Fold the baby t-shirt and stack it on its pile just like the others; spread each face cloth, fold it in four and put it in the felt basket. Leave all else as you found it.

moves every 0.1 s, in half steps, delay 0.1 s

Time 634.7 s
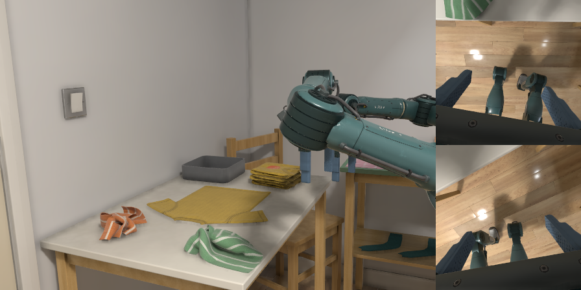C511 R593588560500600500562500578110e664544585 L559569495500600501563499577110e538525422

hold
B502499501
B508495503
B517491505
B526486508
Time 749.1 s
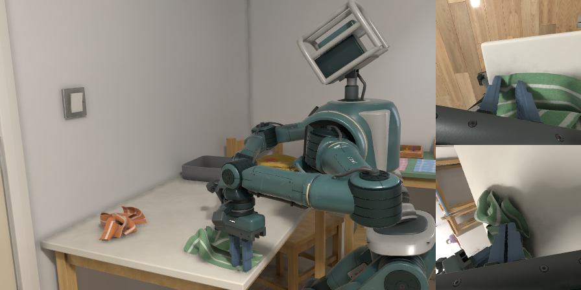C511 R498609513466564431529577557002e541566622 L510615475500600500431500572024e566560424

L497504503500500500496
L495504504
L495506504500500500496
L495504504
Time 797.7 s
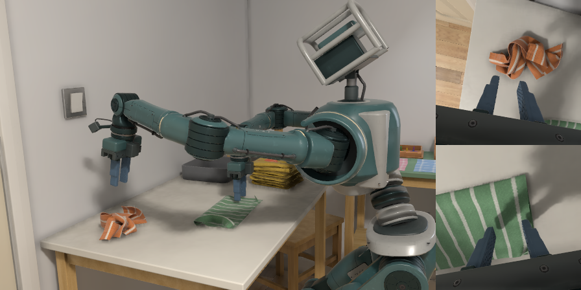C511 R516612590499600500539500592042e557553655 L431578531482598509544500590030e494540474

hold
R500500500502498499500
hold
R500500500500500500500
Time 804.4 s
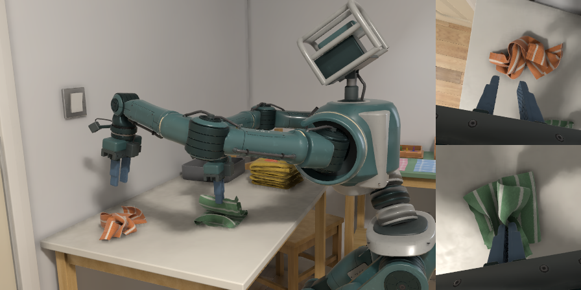C511 R499603551502600505537495593003e539548613 L431578531482598509544500590030e494540474

R494532484
R495530488
R496518493
hold
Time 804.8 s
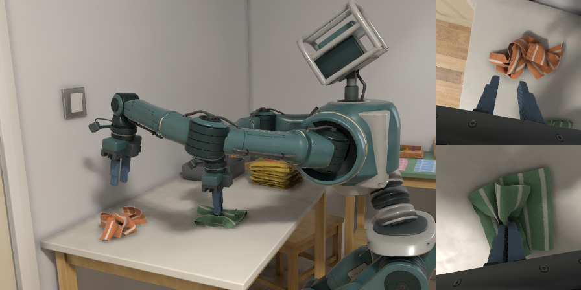C511 R498610547502600505537495593003e538552608 L431578531482598509544500590030e494540474

hold
hold
R504502505
R505504509
R505506509
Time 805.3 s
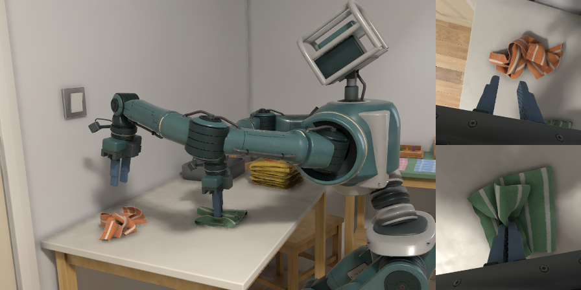C511 R498611548502600505537495593003e538552608 L431578531482598509544500590030e494540474

R505504509
R504504507
R501504507500500500505
R501502504
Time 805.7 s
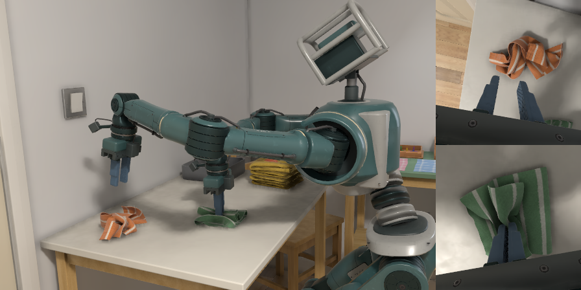C511 R499612549502600505537495593003e538552611 L431578531482598509544500590030e494540474

R501500502500498500511
hold
R500500500500500500500
hold
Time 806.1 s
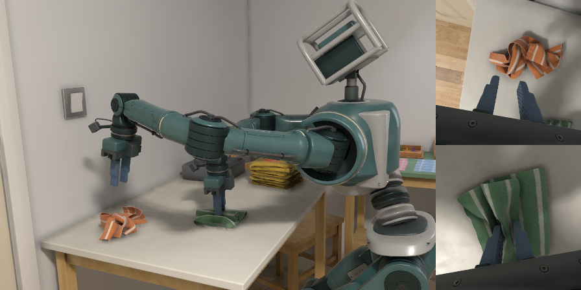C511 R499612550502600505536495593017e538553611 L431578531482598509544500590030e494540474

R500500500500500500512
hold
hold
hold
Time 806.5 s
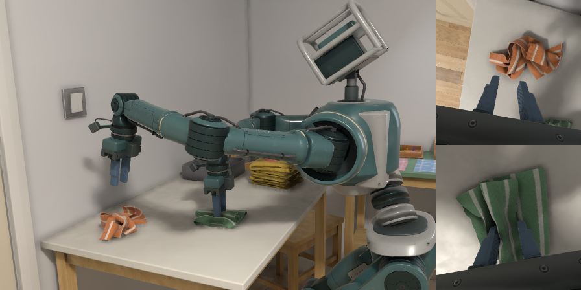C511 R499612550502600505536495593029e538553611 L431578531482598509544500590030e494540474

R500500500500500500511
R500498500
hold
hold
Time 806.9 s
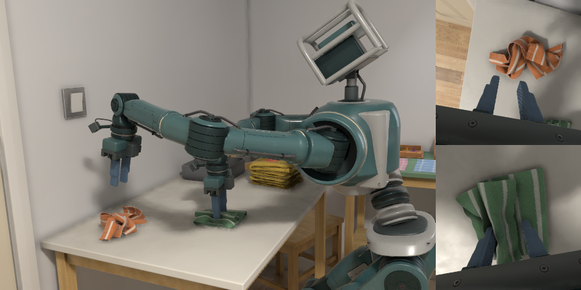C511 R499612550502600505536495593040e538552611 L431578531482598509544500590030e494540474

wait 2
R497498497494500502508
R498496494488500505517
R498496491487500506500
R497496490485500507517
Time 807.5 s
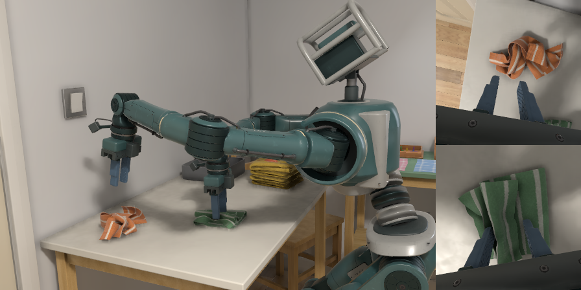C511 R499611549500600500536499593051e538553613 L431578531482598509544500590030e494540474

R495496491485502507500
R496496493485502507510
R498496491485500507500
R498496491485500507509
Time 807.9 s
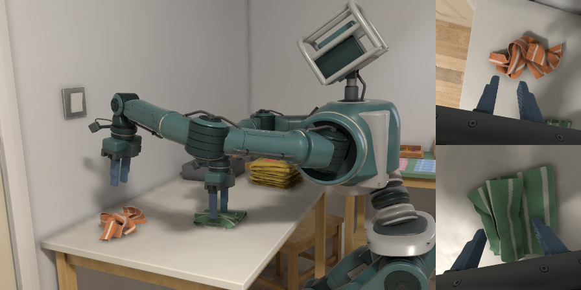C511 R498611547495599490537511592076e539554618 L431578531482598509544500590030e494540474

R498496491487500506500
R496496493487500506500
hold
hold
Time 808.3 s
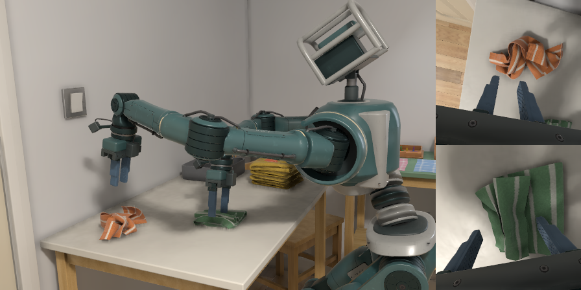C511 R498610545490597480536523590085e540556623 L431578531482598509544500590030e494540474

hold
R500504497502500499500
R500510497504500499500
R499510496
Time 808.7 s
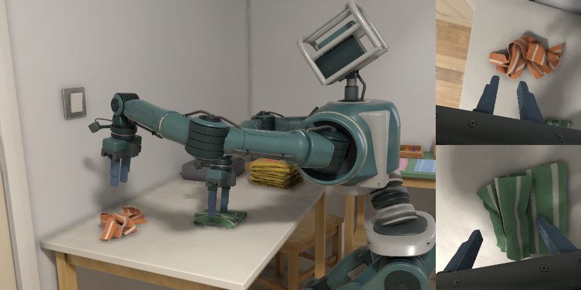C511 R498610545490597479536523590085e540556623 L431578531482598509544500590030e494540474

R498504491
R494500487496498501500
R493498485494498502500
R492496481494500502500
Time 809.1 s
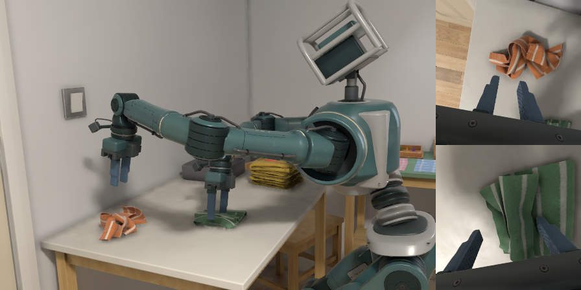C511 R497611543490597479535524591085e540557621 L431578531482598509544500590030e494540474

R492496478494500502500
R492494481493500504500
R493492485491500505497
R493490485491500505500
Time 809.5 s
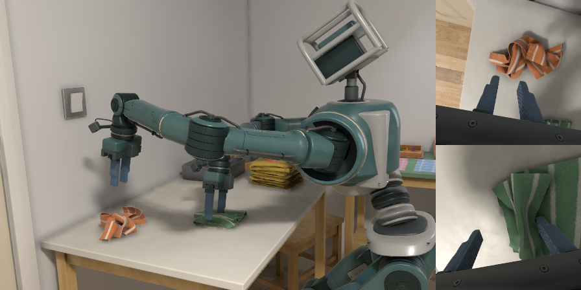C511 R495610539487596474535529589085e539557619 L431578531482598509544500590030e494540474

R493488485490500506500
R493486485490500506500
R495484488488500505500
R496488485488500505500
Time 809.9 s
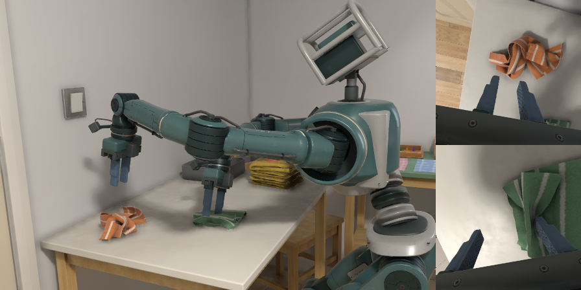C511 R493607536483593467533537587082e540558620 L431578531482598509544500590030e494540474

R494492484490500506497
R493494482491500505500
R493498482493500504500
R492500478493500504500
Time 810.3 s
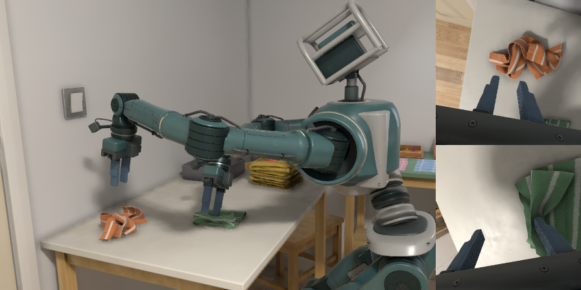C511 R492605532480589460532544584079e540559621 L431578531482598509544500590030e494540474

R491500476494500502500
R491500476494500502500
R492500478494500502496
R492500481494500502500
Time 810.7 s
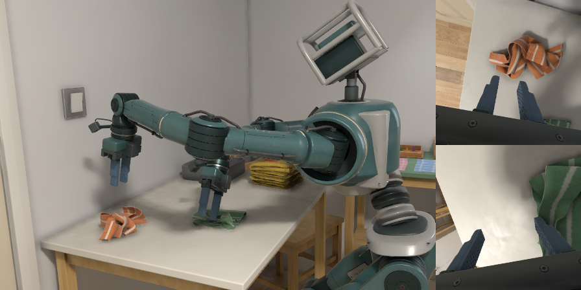C511 R490605527478587456531549582079e539561618 L431578531482598509544500590030e494540474

R494500484495500504496
R495498491497500503500
R497492497498500501494
R500476500
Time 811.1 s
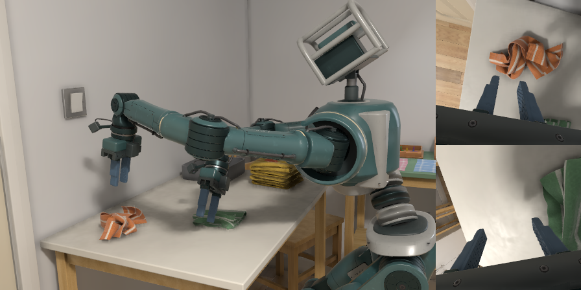C511 R489605525477585453530552580068e539562616 L431578531482598509544500590030e494540474

R501464502502500499494
R501462504503502497500
R501468504504500499495
R502480512510500497500
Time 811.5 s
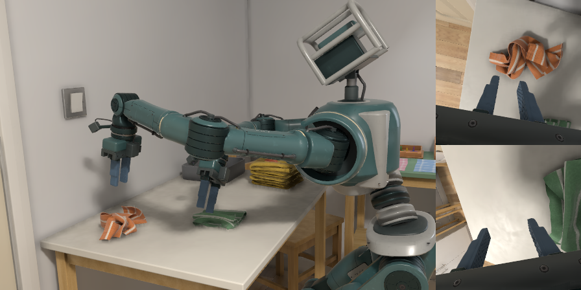C511 R489598525477586455531550581056e539558616 L431578531482598509544500590030e494540474

R504490520516500491495
R508496535519500489500
R510496549519500492495
R512498563519500492500
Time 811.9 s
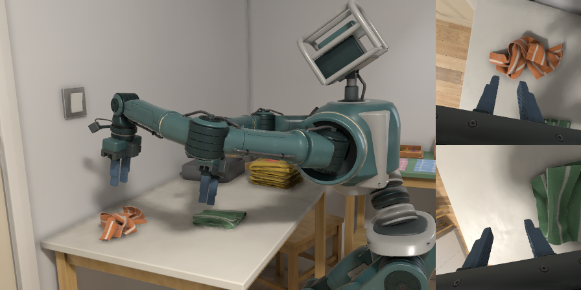C511 R490596531483592465533539586046e538553614 L431578531482598509544500590030e494540474

R514498572518500490495
R515500579518500490500
R516500578518500490500
R510500549
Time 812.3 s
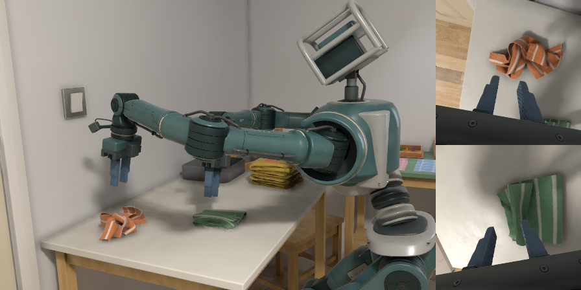C511 R493595547489597478535525590040e540550622 L431578531482598509544500590030e494540474

R504500517
R501502502502500499500
hold
R500502500
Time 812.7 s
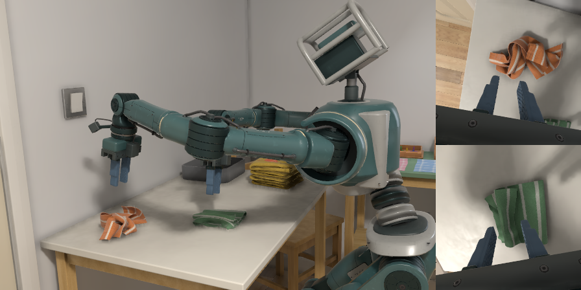C511 R494596551491598481536521591040e541549625 L431578531482598509544500590030e494540474

R505508506506500498500
R512518514510502497496
R515528518513502494500
R515534521515502493494
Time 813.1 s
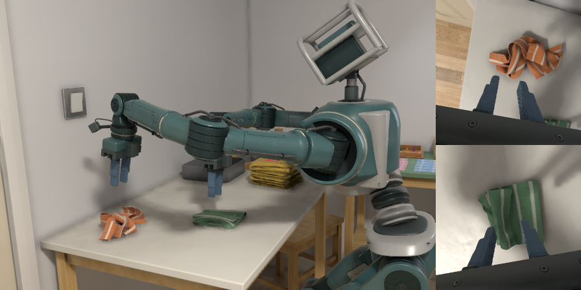C511 R496598553492599486537516592036e541548624 L431578531482598509544500590030e494540474

R514540520515502493500
R514540517515502493500
R512540514512500493500
R509534511510500494500
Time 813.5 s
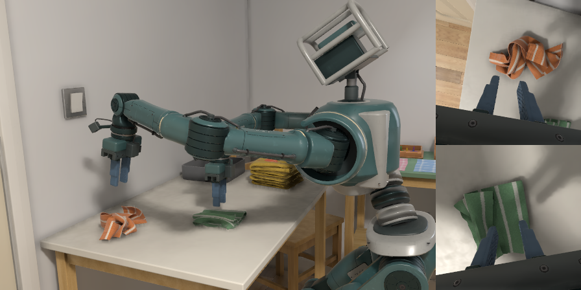C511 R499607557498600497538503592034e540550623 L431578531482598509544500590030e494540474

R505520506
hold
hold
hold
R500504500
